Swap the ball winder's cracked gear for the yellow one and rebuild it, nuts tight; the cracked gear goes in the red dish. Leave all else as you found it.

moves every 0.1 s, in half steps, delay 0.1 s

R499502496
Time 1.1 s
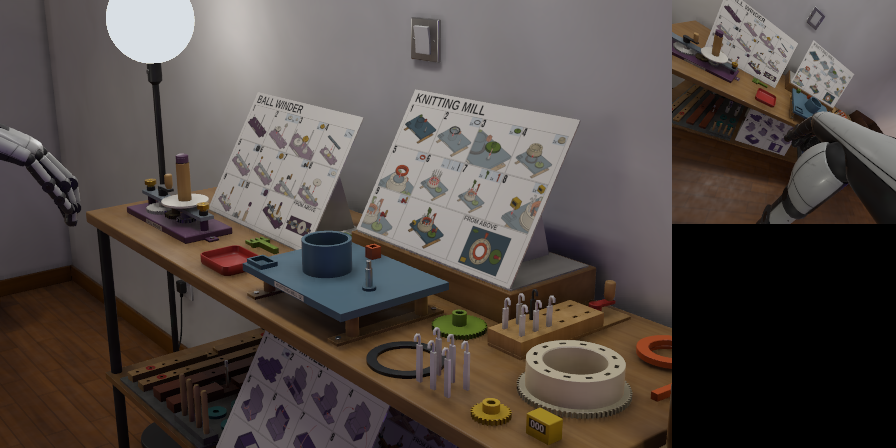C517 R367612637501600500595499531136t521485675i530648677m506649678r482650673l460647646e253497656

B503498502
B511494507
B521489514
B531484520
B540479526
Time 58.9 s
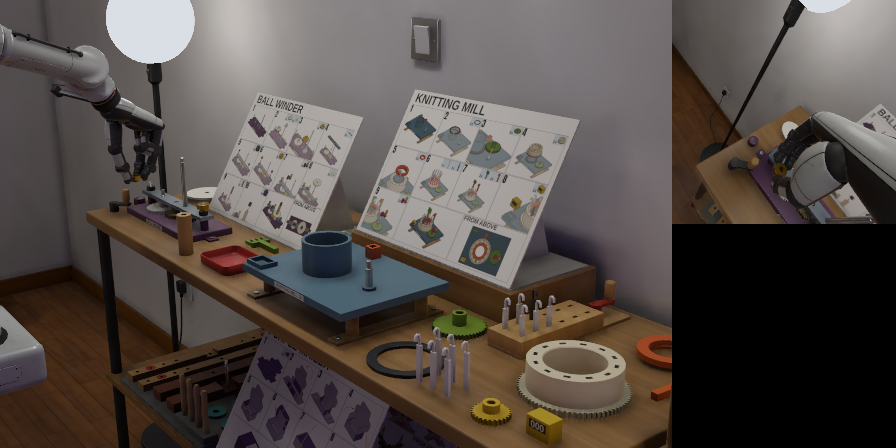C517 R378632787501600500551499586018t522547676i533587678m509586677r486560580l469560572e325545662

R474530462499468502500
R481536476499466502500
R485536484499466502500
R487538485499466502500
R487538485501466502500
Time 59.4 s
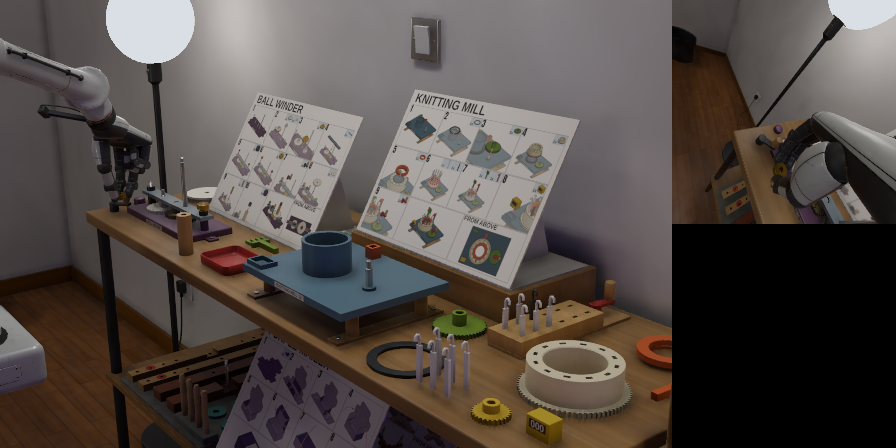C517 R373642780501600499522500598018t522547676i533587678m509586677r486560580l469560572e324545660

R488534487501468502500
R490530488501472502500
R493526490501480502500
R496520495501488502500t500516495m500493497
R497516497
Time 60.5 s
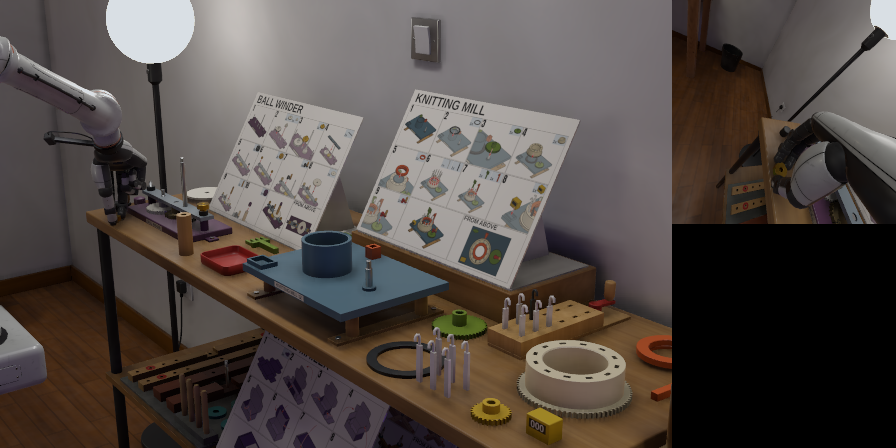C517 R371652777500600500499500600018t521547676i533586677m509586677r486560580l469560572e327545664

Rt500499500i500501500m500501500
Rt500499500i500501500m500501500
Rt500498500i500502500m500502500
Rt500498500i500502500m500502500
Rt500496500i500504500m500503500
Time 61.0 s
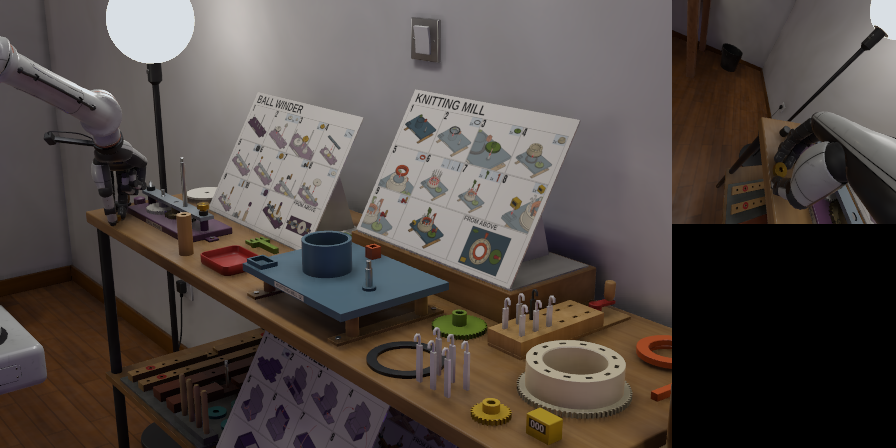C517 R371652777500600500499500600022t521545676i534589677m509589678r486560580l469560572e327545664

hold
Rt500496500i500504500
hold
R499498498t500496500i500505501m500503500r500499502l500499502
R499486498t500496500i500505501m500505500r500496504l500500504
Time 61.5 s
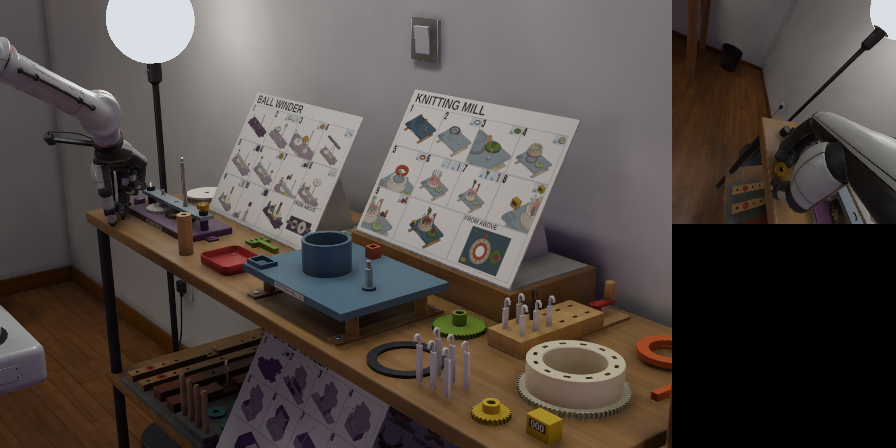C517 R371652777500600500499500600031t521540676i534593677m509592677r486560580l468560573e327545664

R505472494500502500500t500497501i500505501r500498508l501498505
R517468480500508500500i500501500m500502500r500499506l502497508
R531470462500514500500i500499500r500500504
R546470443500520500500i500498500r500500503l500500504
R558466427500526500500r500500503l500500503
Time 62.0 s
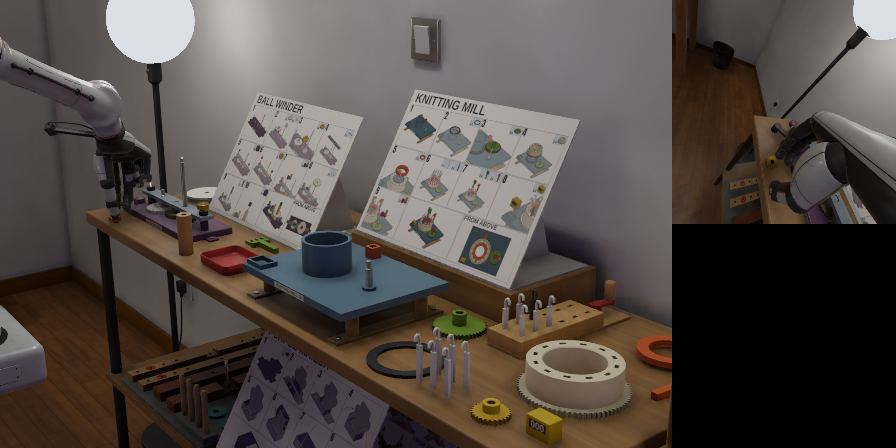C517 R377645769500600500509500600037t521537677i534596678m509596677r486557589l470556582e322545657

R563464421500530500500r500500503
R565464421498530499500r500500503
R563464423496528499500r500500503l501499501
R566464427496530499500
R576464440498530499500
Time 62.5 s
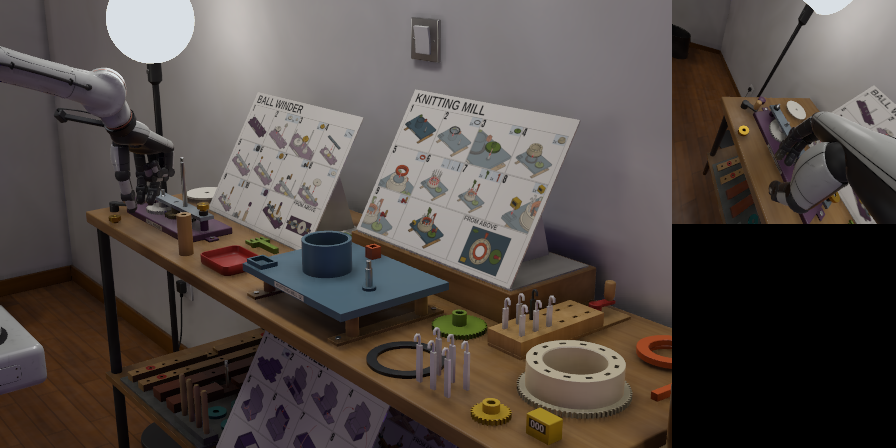C517 R395635749500600501536499593037t521537677i534595678m509596677r486557593l470556585e312546649

R589468455498530499500
R599476482496530499500
R600482507496526499500
R589488518497522497500
R572496519499518496500
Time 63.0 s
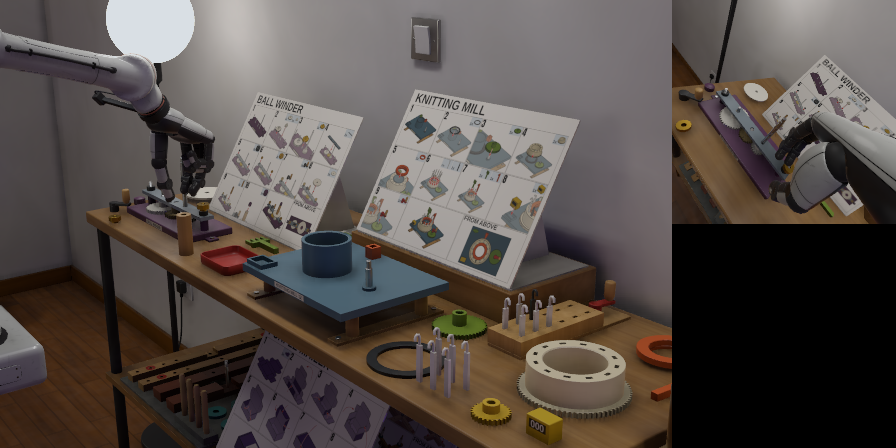C517 R420629745499600500559501581037t521537677i534595678m509596677r486557594l470555585e322545657

R546510514499510496500
R523522506499504496500
R507516502501502498500
hold
R499500498
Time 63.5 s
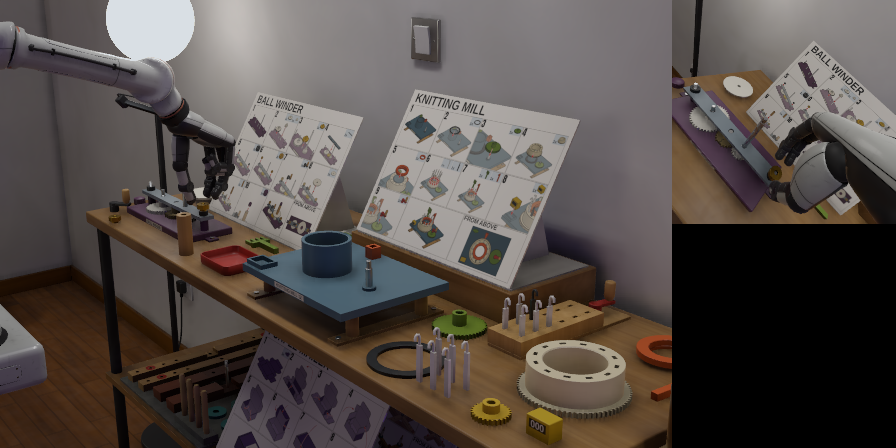C517 R426632747499600500563500577037t521537677i534595678m509596677r486557594l470555585e327545661

hold
R500500500
R502508499
R506518492
R522522469
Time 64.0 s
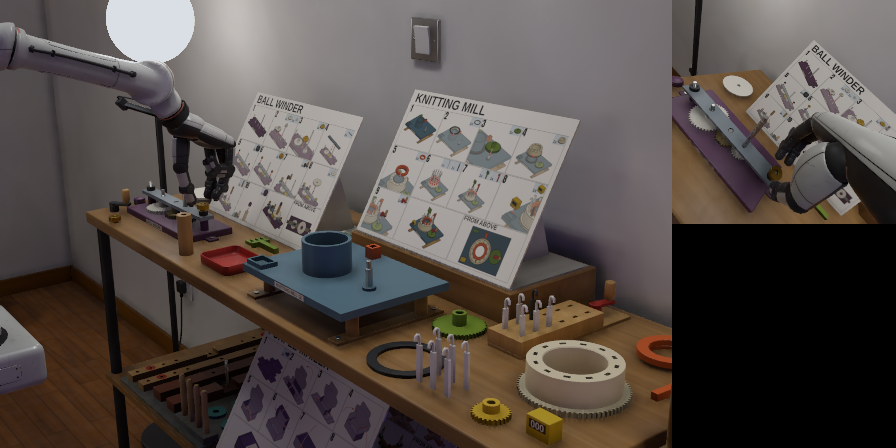C517 R427634747500600500563500578037t521537677i534595678m509596677r486557594l470555585e327545661

R532520451
R492512473
R445504510
R432498547
R447502563i500489498
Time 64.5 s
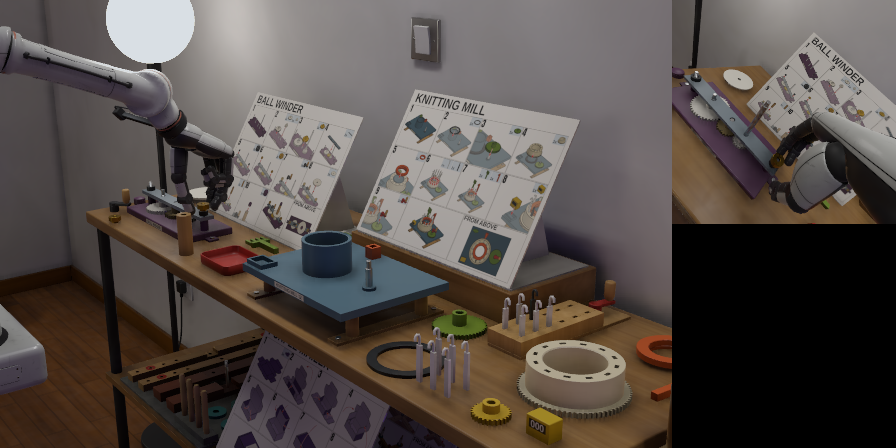C517 R423637745501600500564499577042t521537677i534600679m509601679r486557594l470555585e324545659

R491502555i500493499m500493499
R540498532i500499500
R567498493m500499500
R564498456
R539496434t495505499
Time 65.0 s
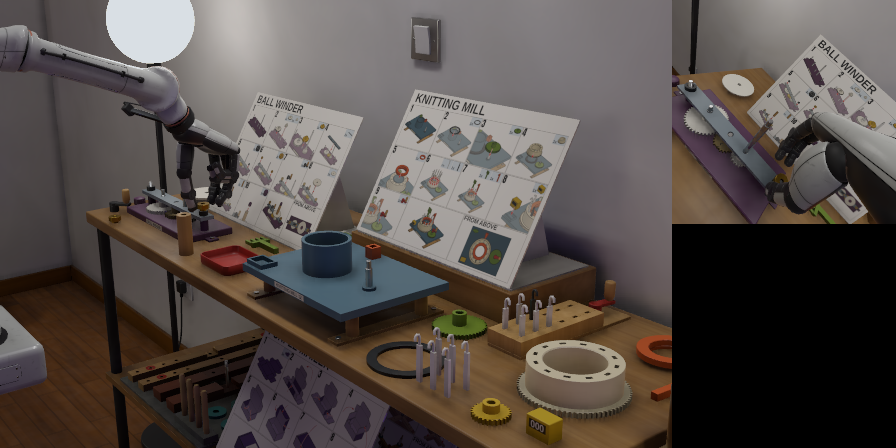C517 R431637749499600499563501577043t525530678i534594678m509595678r486557594l470555585e332545664

R503496437t495509498
R458498470t499503499
R432498509t500501500
R430500547
R447502563t501499500i500489498
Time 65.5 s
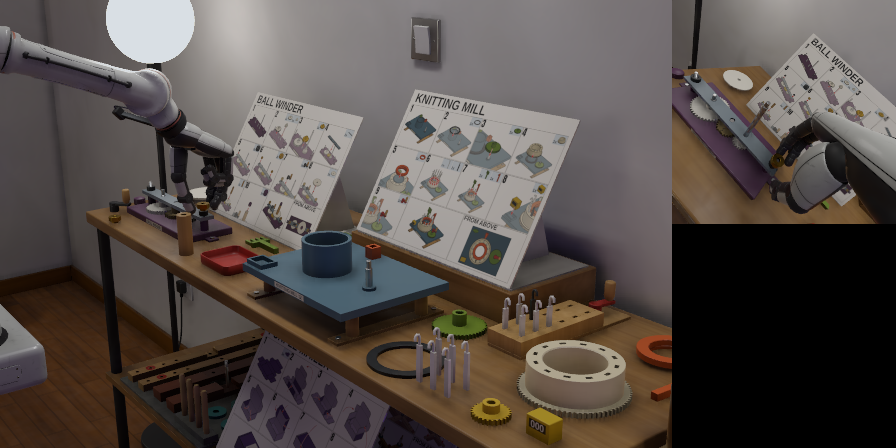C517 R423636745501600501564499577040t521538676i534599679m508601679r486557594l470555585e324545658

R493504554i499494499
R542500530i500499500m500495499
R566498491i500501500m500499500
R562498457
R540496436m500501500
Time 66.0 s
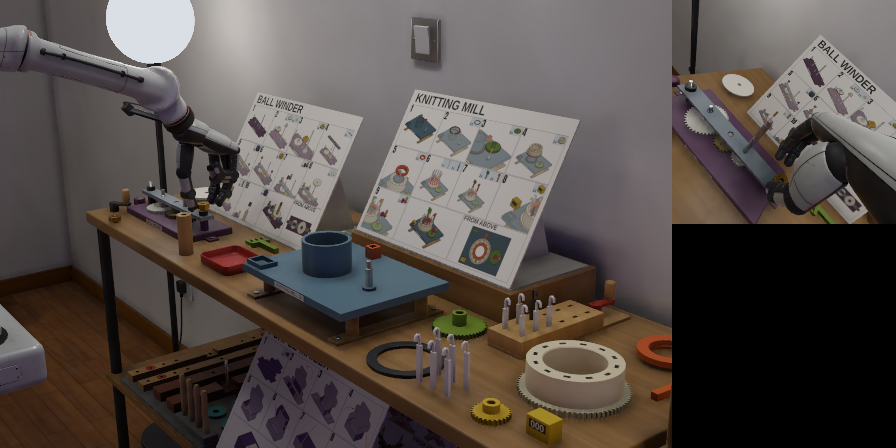C517 R431637749499600499563501577043t525531677i534595678m509594678r486557594l470555585e332545664

R504498436t494509499
R458498469t499503500
R430498510t500501500
R430498547t501499500
R447502563i500488498
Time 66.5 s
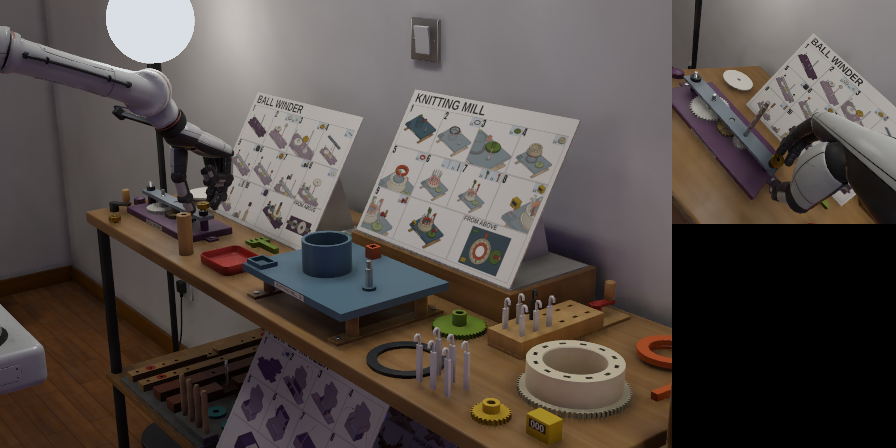C517 R423636745501600501564499577041t521538676i534599679m508602679r486557594l470555585e324545658

R491504557
R542500531i500499500m500494499
R567498493m500499500
R564498456
R539498434i500501500
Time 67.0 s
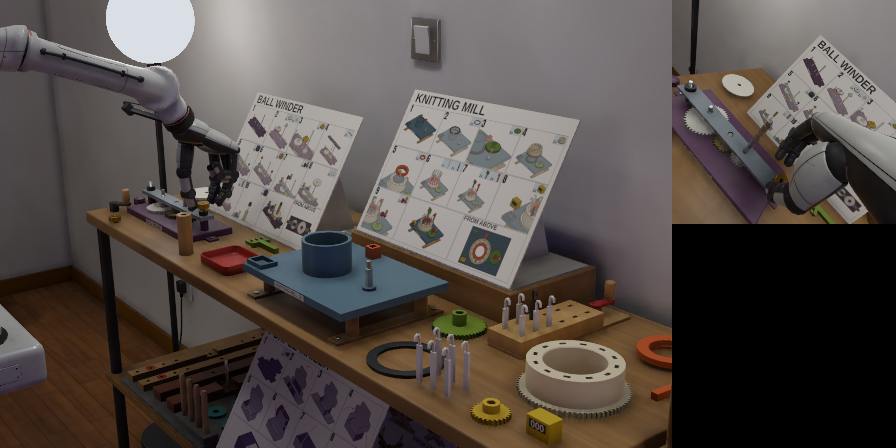C517 R431637749499600499563501577043t526530677i534594678m509595678r486557594l470555585e332545664

R504498436t494509499
R458498469t499503500
R432498509t500501500
R432498547
R447502563t501499500i500488499
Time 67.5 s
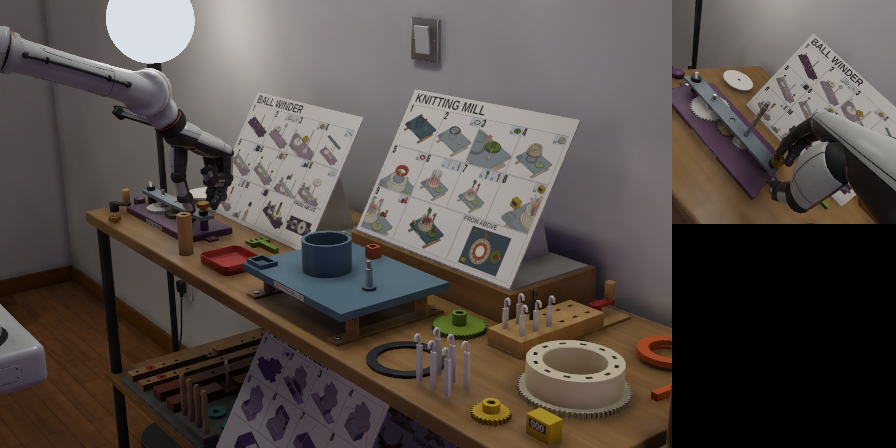C517 R423636745501600501564499577041t521538676i534599678m508601679r486557594l470555585e324545658

R491502555i499493499
R542500531i500499500m500495499
R567498493m500499500
R562500457
R539498434t494504499i500501500
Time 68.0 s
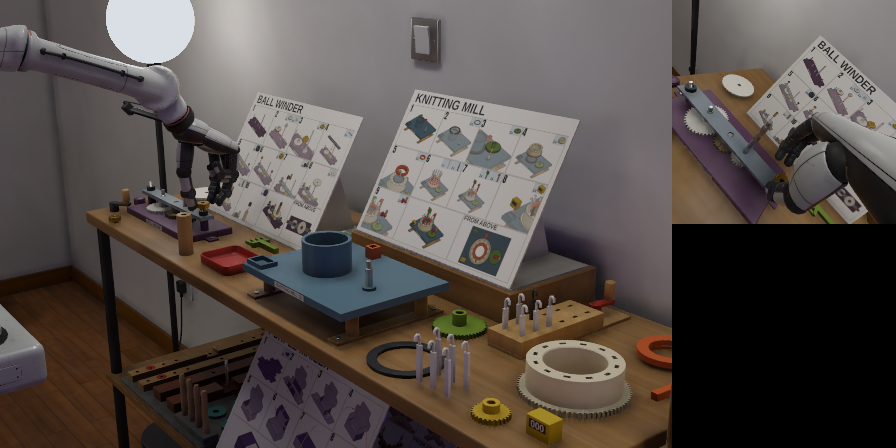C517 R431637749499600499563501577043t526530678i534594678m509595678r486557594l470555585e332545664

R504498436t493509499
R460498468t498503500
R432498509t500501500
R430498547t501499500
R446502564t501499500i500489498
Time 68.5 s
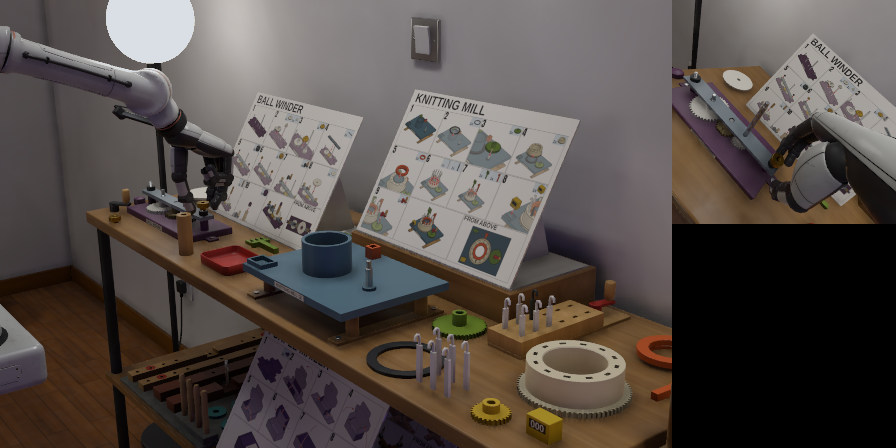C517 R423636745501600501564499577041t521538677i534600679m508601680r486557594l470555585e324545658

R491504555i499493499
R542500531i500499500m500495498
R567498493m500499500
R564498456
R539498434t494505499i500501500m500501500
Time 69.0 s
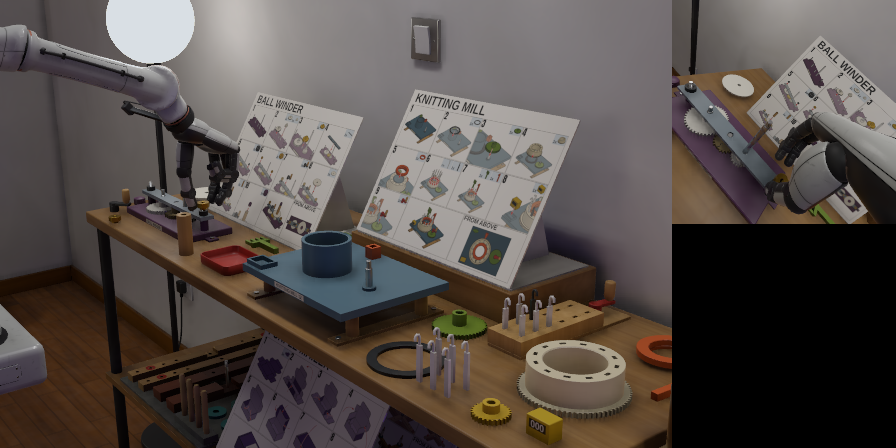C517 R431636749499600499563501577043t525530678i534594678m509595678r486557594l470555585e332545664

R510498435t494509498
R494498456t499503500
Rt501500500
Rt501499500
hold
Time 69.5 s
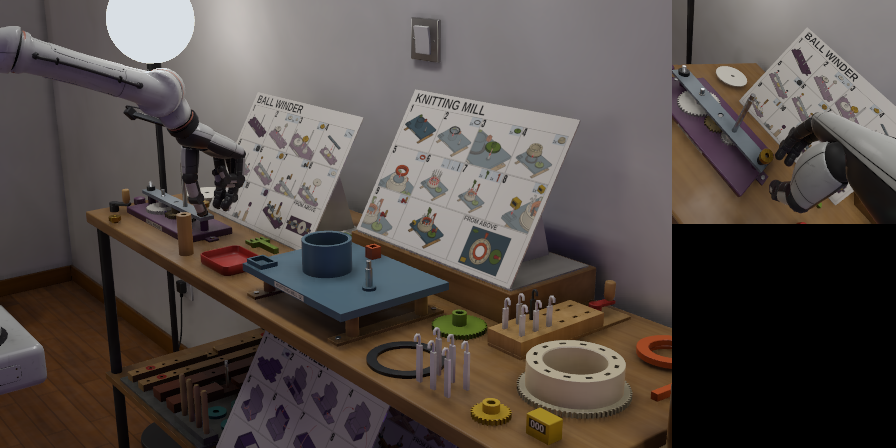C517 R432636740500600500563500577036t521538677i534595678m509595678r486557594l470555585e329545661

R492498500
R463498511
R436498525
R433498549
R447502563i500489498
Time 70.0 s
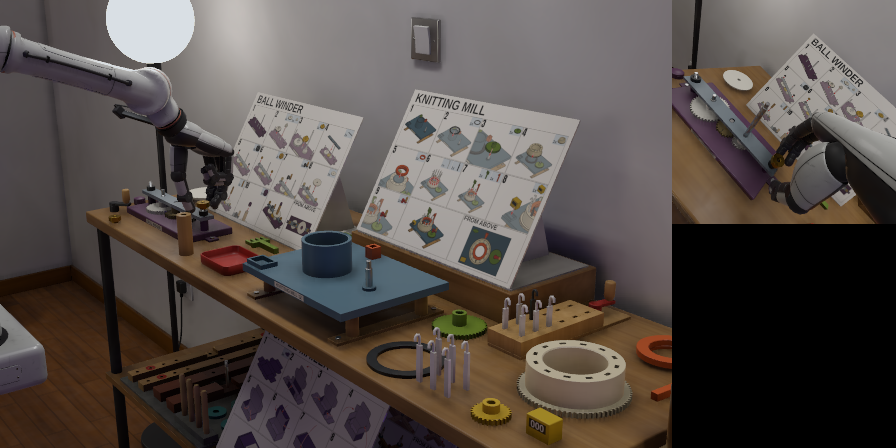C517 R423636745501600500564499577041t521538676i534599678m508601679r486557594l470555585e324545659

R493504554m501493499
R544500529i500499500
R566498491m500499500
R564498456
R541496432
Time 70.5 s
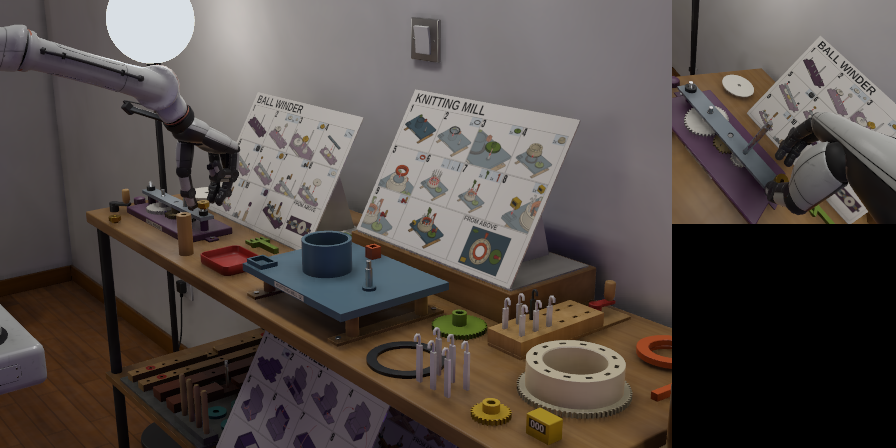C517 R431636749499600499563501577044t526530678i534595678m509595678r486557594l470555585e332545664

R504498434t494510499
R460498468t499503500
R432498509t500501500
R432498547t501499500
R447502563i500489498
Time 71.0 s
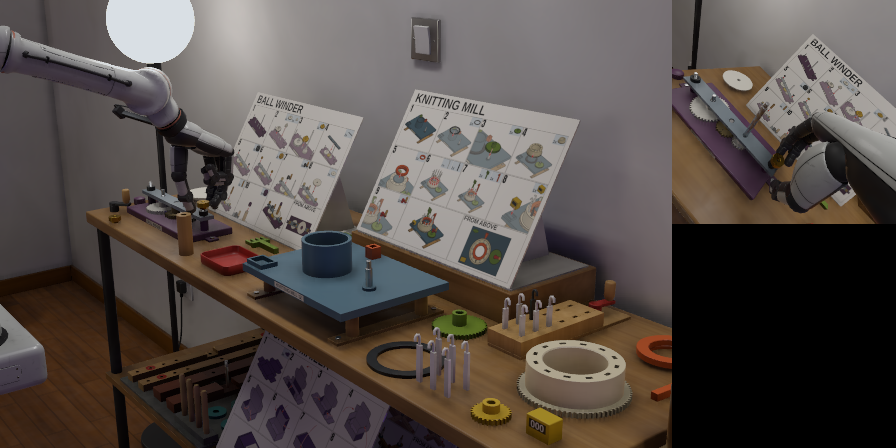C517 R423636745501600501564499577040t521538676i534599679m508601679r486557594l470555585e324545658

R491504555
R542500530i500499500m500496499
R566498491i500501500
R564498456
R539496434t493504499i500501500m500501500
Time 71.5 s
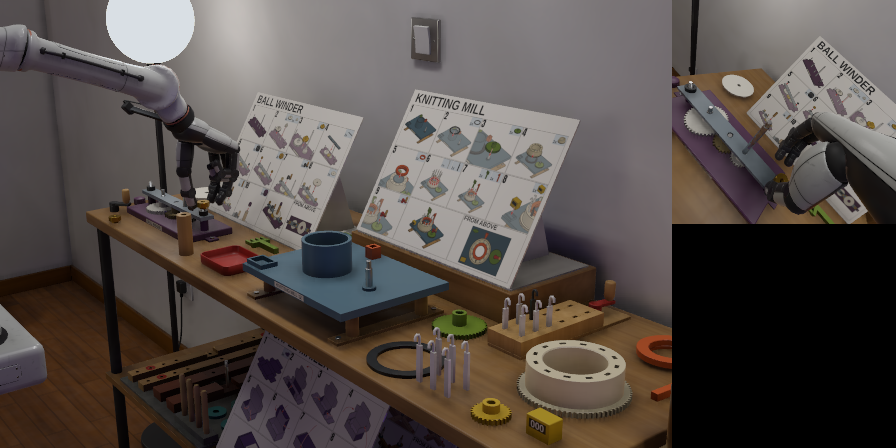C517 R431636749499600499563501578043t525531678i534595678m509595678r486557594l470555585e332545664

R504498436t495509499
R458498469t499502500
R432498509
R432500545t501499500
R450504556i499489499
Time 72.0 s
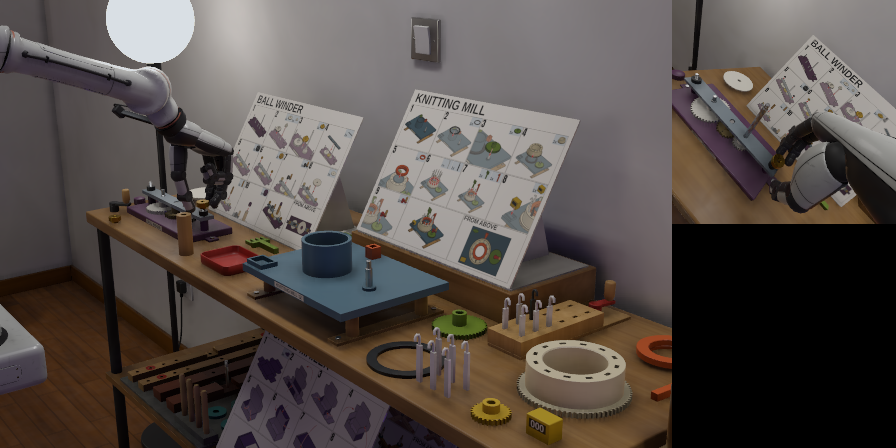C517 R423635746501600501564499577041t520538677i534598678m509602679r486557594l470555585e324545658

R497502526m500492499
R544498487i500499500m500495499
R542498480i500501500m500499500
R516500491
hold
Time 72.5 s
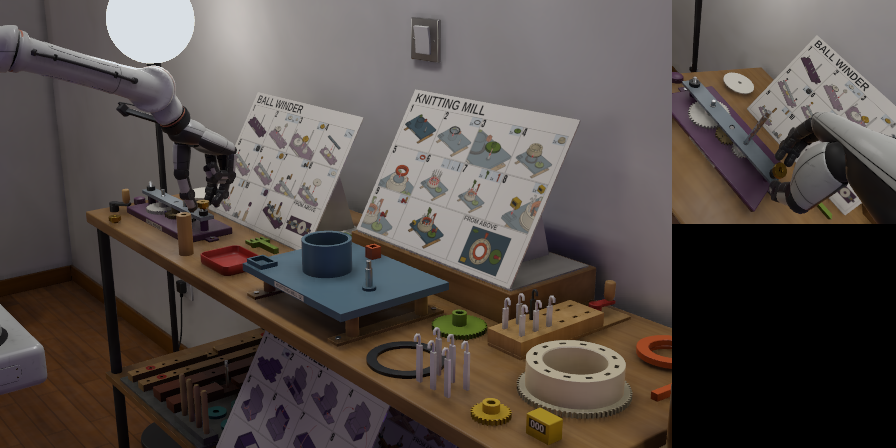C517 R427636747500600500563500578036t521538677i534595678m509595678r486557594l470555585e328545661

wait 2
Rt500503500i500497500m500497500
Rt500505500i500495500m500495500
Ri500495500m500495500
Rt500504500i500495500m500495500
Rt500504500i500495500m500495500
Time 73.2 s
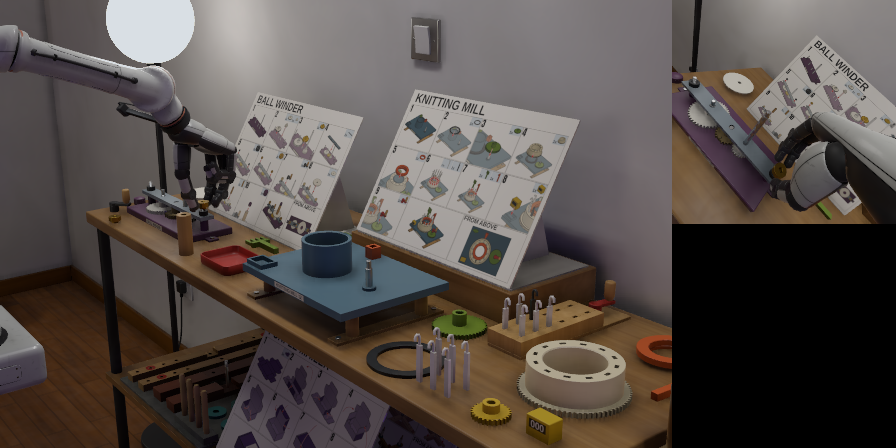C517 R427636747500600500563500578027t521542677i534590678m509590678r486557594l470555585e328545661

Rt500504500i500495500m500495500
Rt500501500i500498500m500495500
Rt500499500i500500499m500498500
Rt501507498i499496498m500497498r500500499l500500499
Rt501515496i499492498m500495497r500500496l500500496
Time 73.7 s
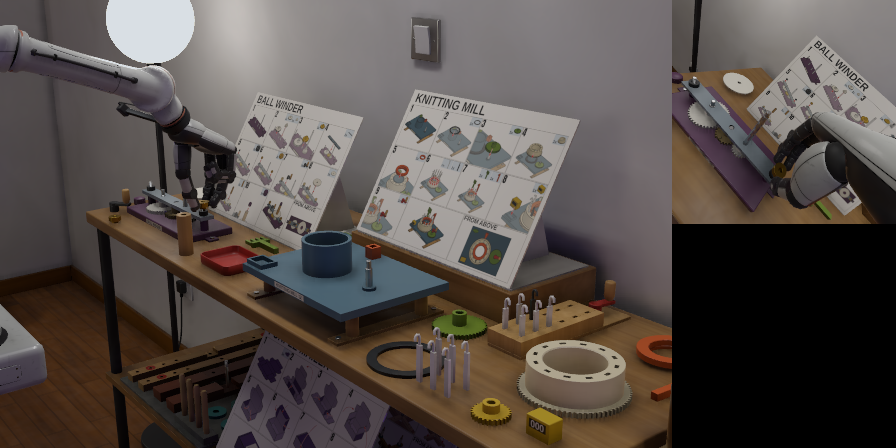C517 R427636747500600500563500578022t521543677i534587678m509585679r486557594l470555585e328545661

Rl501500496
Rm500495498r500500496l501501496
Rm499494498r500500496l501501496
Rt502512497r500500496
Rr500501496l500501497
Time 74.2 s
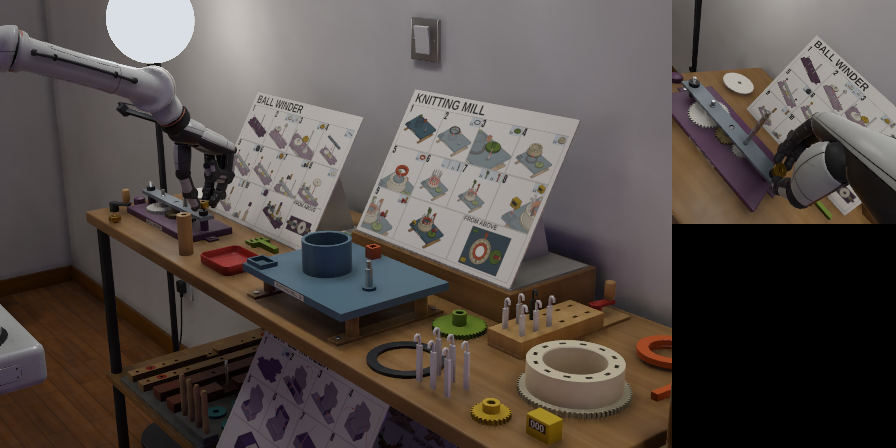C517 R427636747500600500563500578019t521546676i534586678m509585678r486557587l470556579e328545661

Rt502513497r500501496l500501497
R499496498
R499490498r499501496l500501497
R499486498t502514496i498492497m500494497l500501497
R498484499r499501497
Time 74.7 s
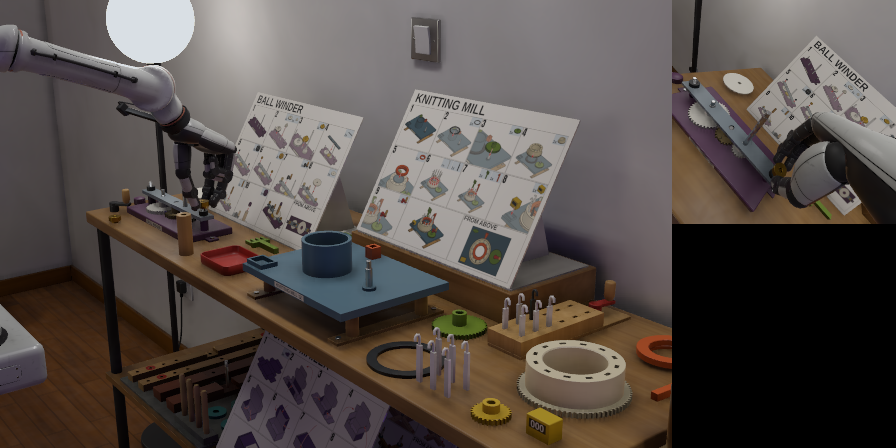C517 R427635747500600500563500578018t521546677i534586678m508585678r486559582l469558574e327545661

R495482497r500502498l500501498
R489482491500498500500l500501499
R469488478500492500500
R450496464500488500500
R437502456500482500500
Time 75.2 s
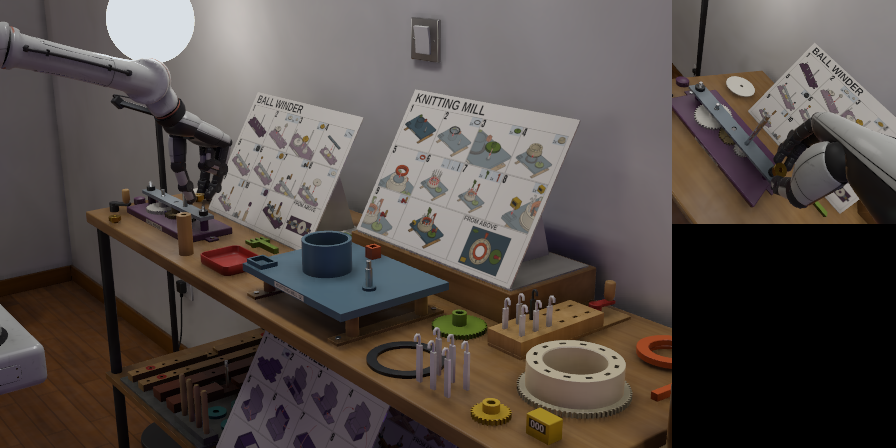C517 R422631744500600500560500580018t521546676i534586678m509585678r486560579l469559572e321545656

R433510457500476500500t503516495m500493497r499501500
R447520467499470502500t503518495i498490497m500492497
R463528481499468502500
R475534493499466502500
R478538496499466502500
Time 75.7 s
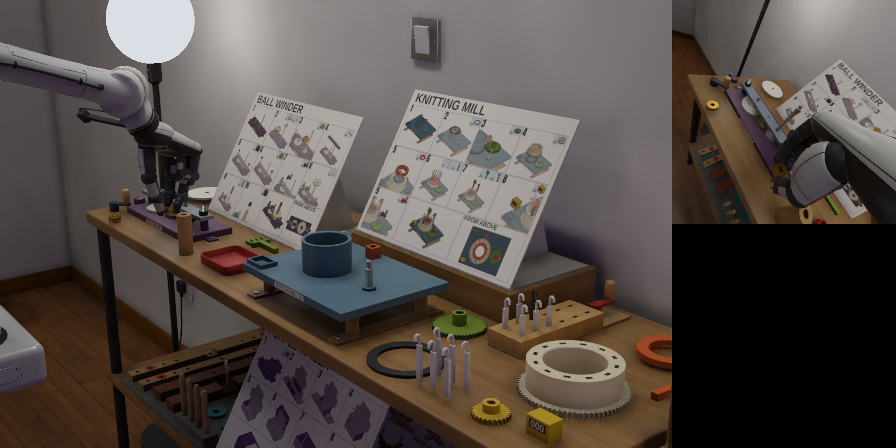C517 R408636735502600500538499592018t521546676i534586678m509585678r485561580l469559572e314545653

R480538497501466504500
R483538499501466504500
R485534498501468502500
R485532498501472502500
R489526497501480502500
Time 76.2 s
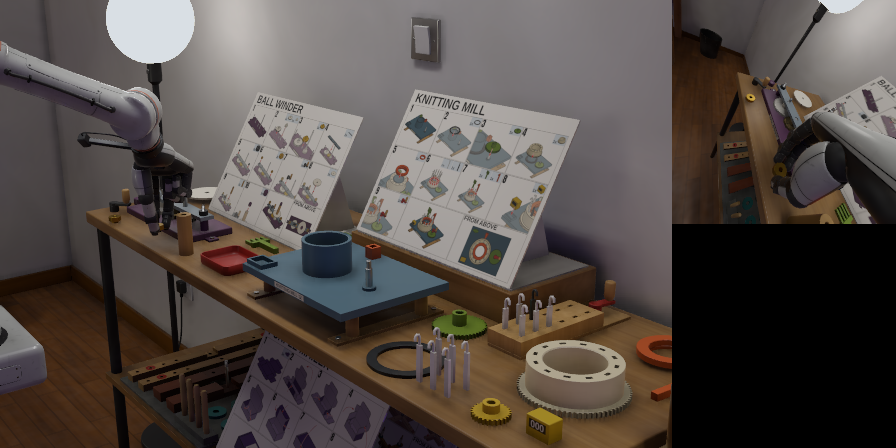C517 R403647735501600500507500600018t521546676i534586678m509585678r485561580l469559572e321545657

R493522498499488502500
R498518499
R500516500
hold
R499502498
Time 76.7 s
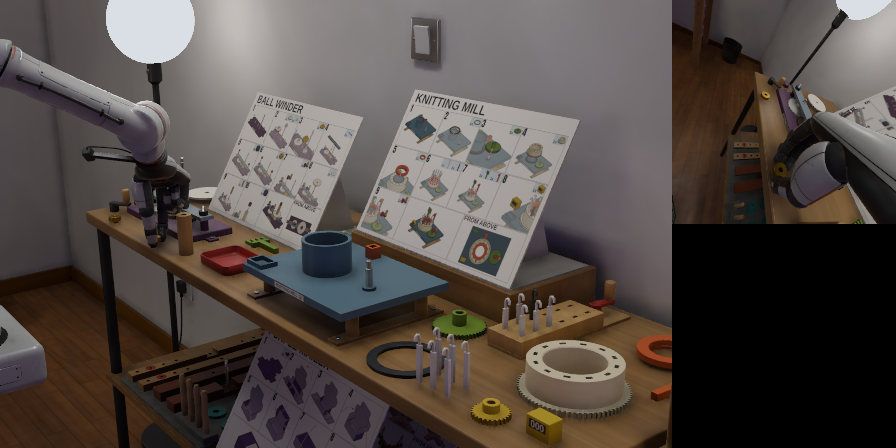C517 R402652735500600500499500600018t521546676i534586678m509584678r485561580l469559572e324545659

hold
hold
R500498500
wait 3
R499500498t501511497i499494498m500495498
Rt500502500i500499500m500499500
Rt500499500i500501500m500501500
Rt500499500i500502500m500502500
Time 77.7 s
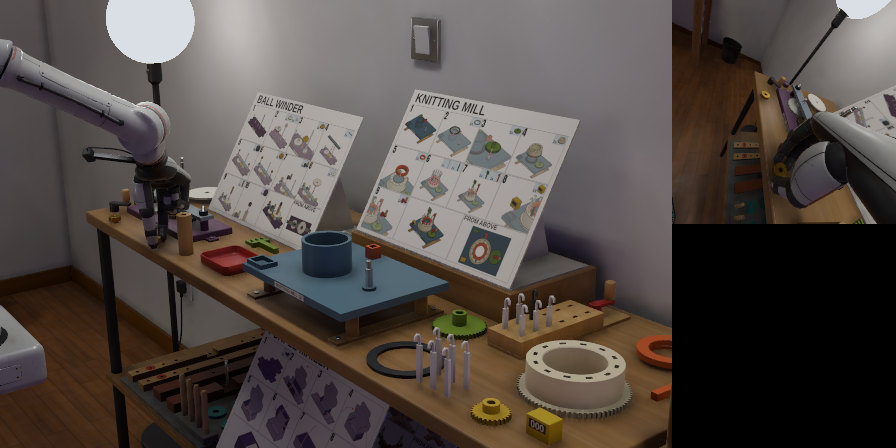C517 R402652735500600500499500600020t521545677i534586678m509585678r485561580l469559572e324545659

Rt500498500i500502500m500502500
Rt500498500i500503500m500503500
Rt500494500i500506500m500507500r501498503l500498503
Rt501494500i500507500r501496505l500498505
Rt501494500m500504500r501497509l500497508
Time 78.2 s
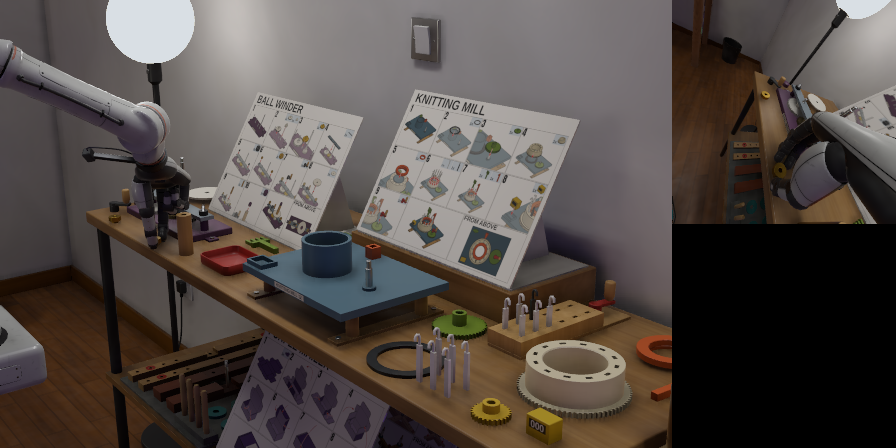C517 R402652735500600499499501600029t521541677i534591678m509591678r486560581l468558574e324545659

Rt501499500i499504500r500499506l500500505
R499496498t500502500r500500504l501500504
R499484498i500501500r499500503l501500502
R499474498i500498500l501500502
R500470500r500500503l501500502
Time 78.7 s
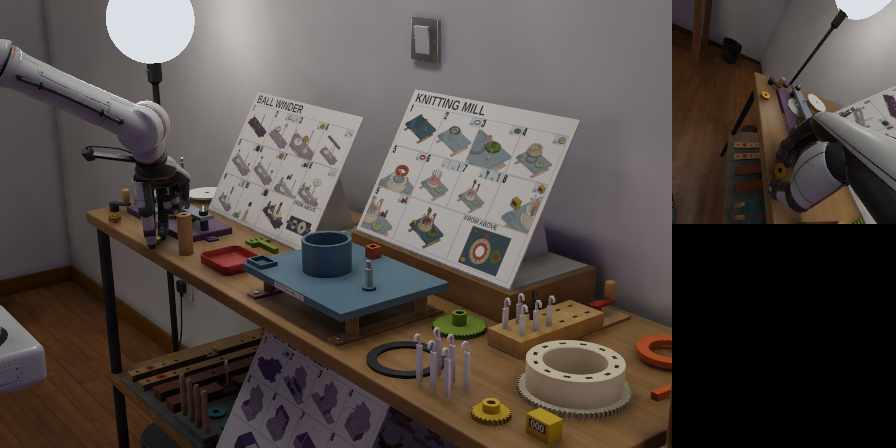C517 R402650735500600500499500600034t522539677i533596678m509593678r486557590l469557581e323545658

R500474500i500498500r500500503l501500502
Rr500500503
R499496498l500499501
Rl500499501
hold
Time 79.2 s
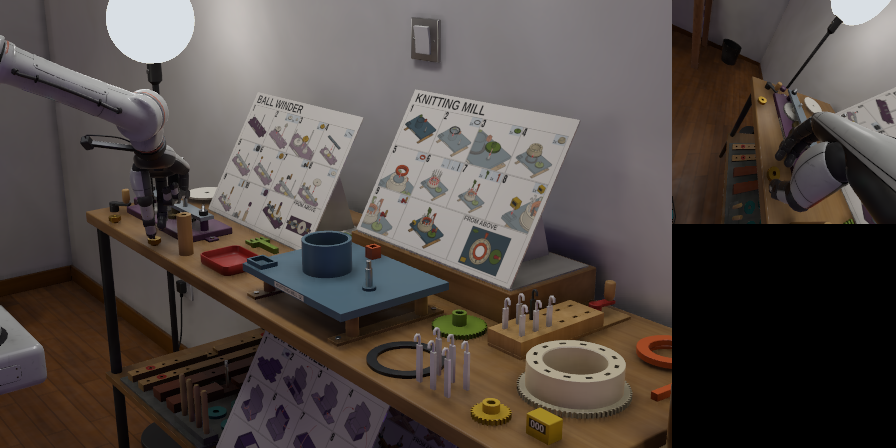C517 R402646735500600500499500600033t522540677i533594678m509593678r486557594l469556584e322545657

Rt500499500i500501501
Rt499490502i499512503m499491493
Rt499472503i496532503m498474472
Rt500457501i494541501m499472450
Rt501456497i490540496m501483444
Rt501471495i492524494m502492461
Rm501497483
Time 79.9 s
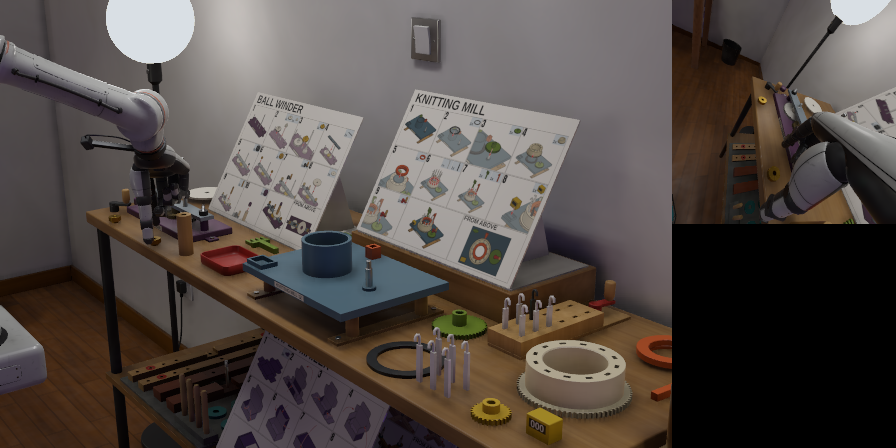C517 R402646735500600500499500600089t521492677i525641679m508563620r486557594l469556584e322545657

Rm500498491
Rm500501494
Rm500501496
hold
hold
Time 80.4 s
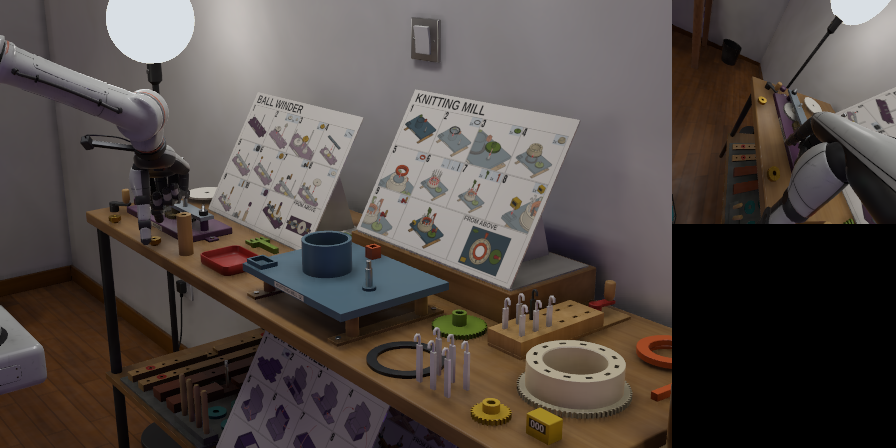C517 R402646735500600500499500600096t522485675i522642678m509562606r486557594l469556584e322545657

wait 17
Rt500503501i499502499
R500496500t500511502i499497500
R500494500t500517502i500492500
R500490500i500493499
R502486499t500510499
R502482499t500509499i500494499
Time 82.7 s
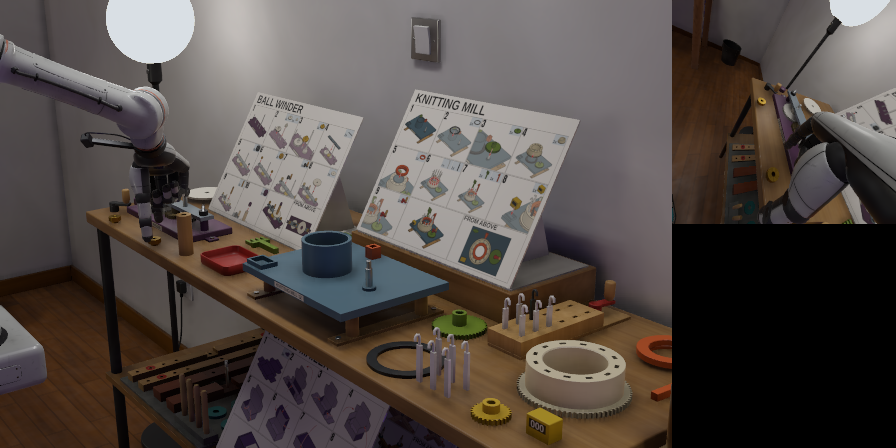C517 R402644735500600500499500600073t522502677i522631678m509562606r486557594l469556584e321545657

R504482499t500509500i500490500
R505480503500502500500t500512500i500489500
R509480504t500511500i500489500
R512482505500502500500t500509499i500489497
R514486506500504500500t500508494i500489490
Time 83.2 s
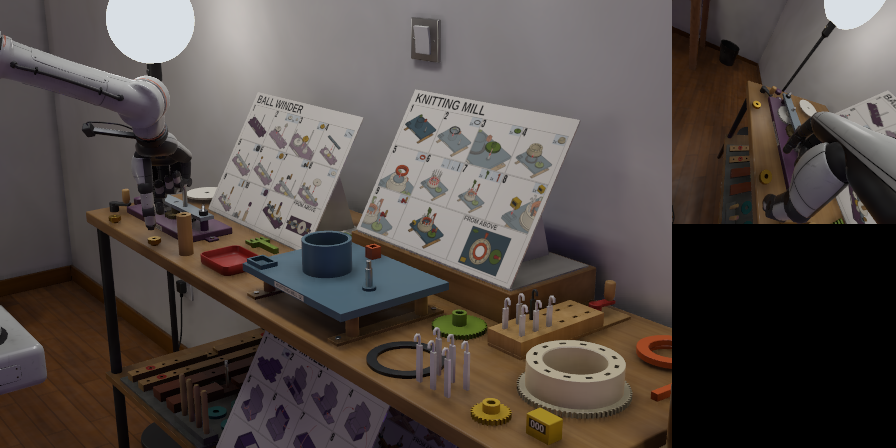C517 R404639736500600500501500600049t522518676i522615678m509562606r486557594l469556584e321545657

R517490508500506500500t500509487i501488483
R521492508502506499500t501508484i502489482
R526494511502506499500t500503491i502490488
R529496513499506498500t501505490i501490495
R529498513499506498500t501509493
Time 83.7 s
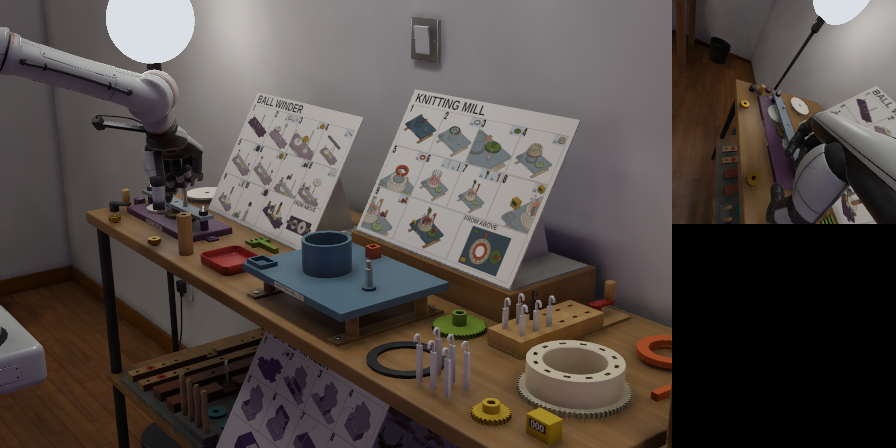C517 R410637739500600500506500600029t523529660i524597657m509562606r486557594l469556584e326545659

R529498514502508499500t502512494i501495500
R529500514502508499500t501509498i500497500
R529498513499508498500t499495502i500499499
R529498513499508498500t500498500i501495499m500500498r500500498l501500499
R529498513501508498500t500502500i500499500m500501500r500500501l501500501
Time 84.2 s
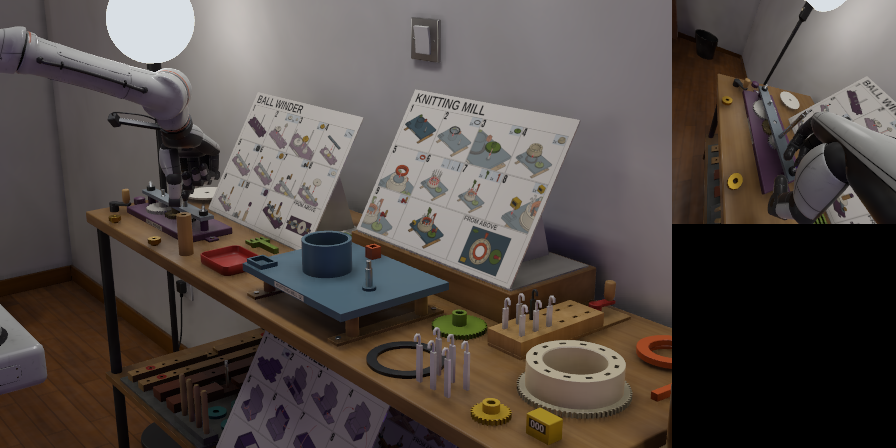C517 R419637743500600499514501599020t523535656i525591656m509562605r486557593l470556584e331545663

R527500513502506499500t501504498i500499500m500501500r500500501l501500500
R524498512502506499500t501506498i500497499m500500498r500500498l500500499
R521498508499506498500t500501500i500499500m500500501r500500499l500499500
R519498507501504498500t500503499i500497499m500500499r500500498l500500499
R514498506502504499500t500501501i500502501m500500502r500500501l500500501
